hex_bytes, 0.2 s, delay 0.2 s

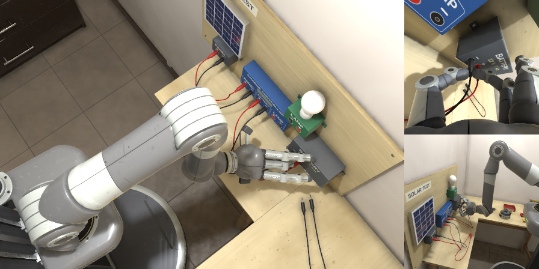R 248 1259 322, 93 34 13, 36 -80 -47, 4, tips 0 -17 159, 30 101 174, 0 10 161, -30 96 176. Base. Camera 1388, 0 95 30, 100 0 0

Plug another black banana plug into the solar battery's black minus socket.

7EA8027D17F97F6805D878007B77FA8008777B98008637F98008B579D800800800
